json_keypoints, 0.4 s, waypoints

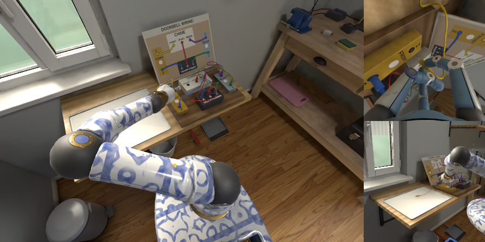R 576 -36 931, 67 -50 -54, 48 -25 84, 18, tips 0 29 102, 11 2 137, -10 2 137. Base. Camera 6 126 1539, 51 -19 -84, -35 -94 0
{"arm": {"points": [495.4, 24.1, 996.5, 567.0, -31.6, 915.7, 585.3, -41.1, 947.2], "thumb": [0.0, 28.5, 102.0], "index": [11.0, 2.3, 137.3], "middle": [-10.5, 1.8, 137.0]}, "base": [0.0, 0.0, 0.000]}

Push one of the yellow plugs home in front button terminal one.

{"arm": {"points": [495.5, 24.1, 996.5, 570.7, -33.4, 922.0, 581.7, -39.2, 941.0], "thumb": [0.0, 28.4, 101.4], "index": [-1.7, 1.0, 130.6], "middle": [1.8, 0.1, 130.3]}, "base": [0.0, 0.1, 0.000]}
